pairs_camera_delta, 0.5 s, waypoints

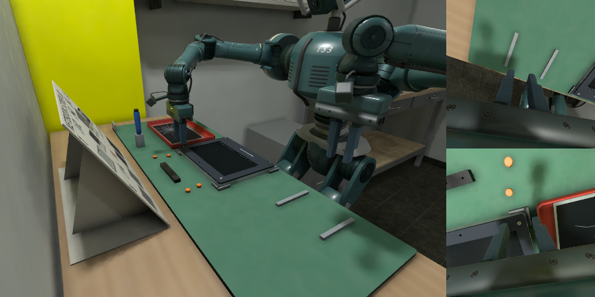R -144 -35 867, -2 91 41, -52 -36 78, 39. L 227 10 500, -2 91 41, -65 -32 68, 22. Base. Camera 392, 2 -91 -41

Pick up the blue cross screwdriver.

R: position x=-109 y=-110 z=-14 rotation rx=-0.3 ry=+19.8 rz=+8.9 grip=+11 | L: position x=+0 y=+0 z=+0 | base forward=+0 left=+0 turn_left=+0.0
